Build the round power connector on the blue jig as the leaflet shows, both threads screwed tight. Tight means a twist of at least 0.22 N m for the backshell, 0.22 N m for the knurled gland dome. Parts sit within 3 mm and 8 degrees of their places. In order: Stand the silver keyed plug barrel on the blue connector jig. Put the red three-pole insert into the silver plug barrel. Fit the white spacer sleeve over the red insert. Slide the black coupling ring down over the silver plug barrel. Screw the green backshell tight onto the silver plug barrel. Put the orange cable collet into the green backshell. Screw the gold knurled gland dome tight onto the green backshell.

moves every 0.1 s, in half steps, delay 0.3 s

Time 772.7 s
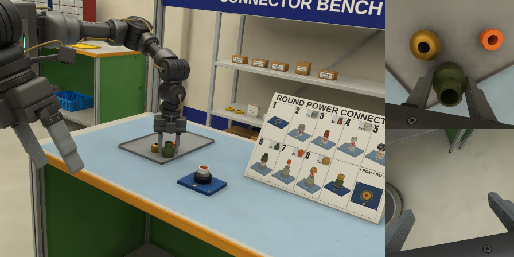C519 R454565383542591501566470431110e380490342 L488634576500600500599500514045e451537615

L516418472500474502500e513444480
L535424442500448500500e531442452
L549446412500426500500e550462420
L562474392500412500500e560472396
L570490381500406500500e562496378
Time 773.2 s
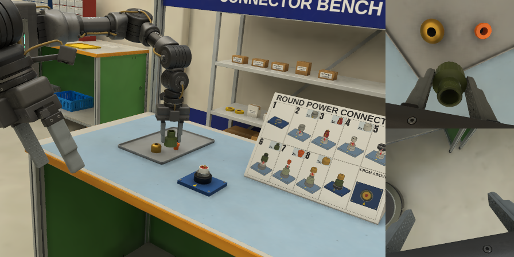C519 R454565384542591501565470431110e380490342 L491619570500600500594500533045e453526611

L573498377500402500500e556500369
L571500377498402500500e546508365
L565500390500408498500
L554500407500418498500
L536500436500442498500
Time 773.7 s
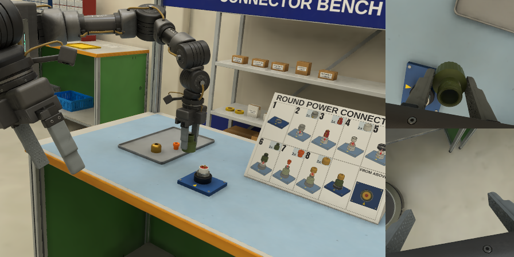C519 R454565383542591501566470430110e380490342 L507616544499600500548500588045e466524587

L522502463500464500500
L510514487498484500500
L502528498
L499532504
L500526502
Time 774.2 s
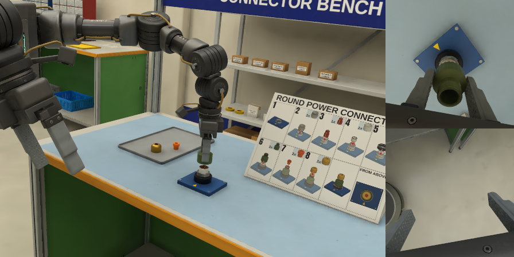C519 R454565383542591501566470430110e380490342 L518617525500600500495500600045e471529561

L500516500
hold
hold
hold
hold
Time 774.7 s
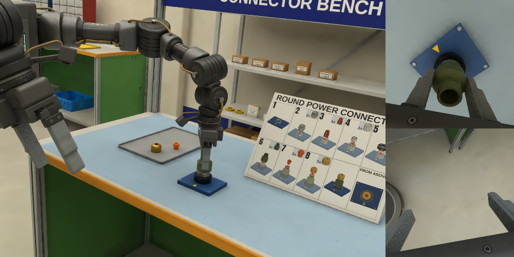C519 R454565383542591501566470431110e380490342 L518622526500600500495500600045e472533561

hold
hold
L498498502
hold
hold
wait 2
